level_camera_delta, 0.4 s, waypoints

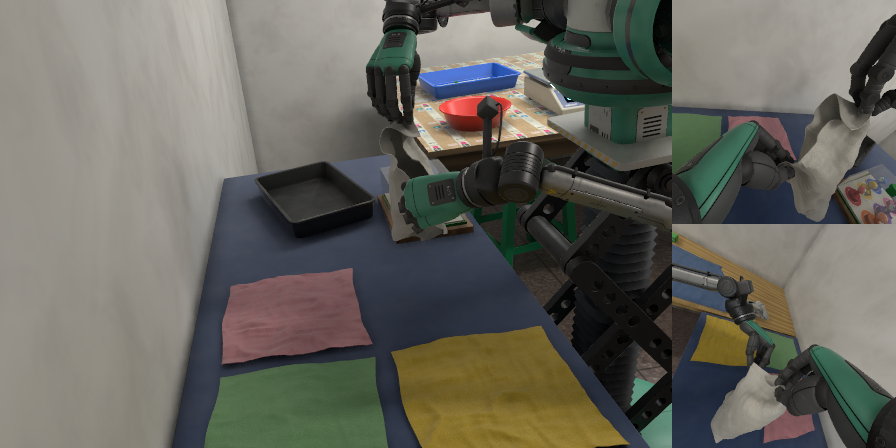R 88 271 933, 3 100 -7, -38 -6 -92, 0, tips 16 42 123, 22 56 126, 4 53 125, -13 49 122, -27 51 109. L 92 396 855, -6 58 82, 100 0 7, 0, tips 15 -37 126, 21 -51 126, 4 -49 126, -13 -47 122, -28 -49 109. Base. Camera 608, -5 44 90, 99 11 0

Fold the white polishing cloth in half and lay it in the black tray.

R489506511497529497500t500506498i499494498m500498499r500500500l500500500 L493485495494500499500t501486496i499507497m500505498r500500500l500500500 B500500500
